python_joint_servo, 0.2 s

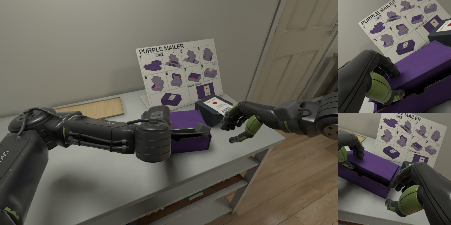R joints 86 55 -71 123 76 -54 52, 450 -73 151, 1 42 -91, 88 42 21, 26, tips 15 26 124, 21 67 125, 4 67 125, -13 68 122, -28 70 109. L joints 80 35 -81 132 24 -110 100, 477 115 104, 43 1 -90, -86 -32 -41, 30, tips 14 -21 125, 21 -64 125, 4 -68 126, -12 -72 121, -28 -79 109. Torso joints 259. Base. Head 13 37. Camera 106 19 462, 77 18 -61, 22 -97 0
right.servo_j([1.496, 0.955, -1.247, 2.142, 1.324, -0.951, 0.910])
right.gripper.move(0.026)
right.move_thumb(0.015, 0.026, 0.124)
right.move_index(0.021, 0.067, 0.125)
right.move_middle(0.004, 0.067, 0.125)
right.move_ring(-0.013, 0.068, 0.122)
right.move_little(-0.028, 0.070, 0.109)
left.servo_j([1.405, 0.611, -1.405, 2.296, 0.421, -1.924, 1.742])
left.gripper.move(0.030)
left.move_thumb(0.014, -0.021, 0.125)
left.move_index(0.021, -0.064, 0.125)
left.move_middle(0.004, -0.068, 0.126)
left.move_ring(-0.012, -0.072, 0.121)
left.move_little(-0.028, -0.079, 0.109)
torso.move(0.259)
base.move(0.000, 0.000, 0.000)
head.move(0.225, 0.653)

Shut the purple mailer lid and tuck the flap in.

right.servo_j([1.496, 0.955, -1.247, 2.141, 1.325, -0.951, 0.910])
right.move_index(0.021, 0.068, 0.125)
left.servo_j([1.401, 0.607, -1.387, 2.291, 0.452, -1.926, 1.745])
left.gripper.move(0.015)
left.move_thumb(0.015, -0.026, 0.124)
left.move_index(0.021, -0.066, 0.125)
left.move_middle(0.004, -0.065, 0.125)
head.move(0.226, 0.654)
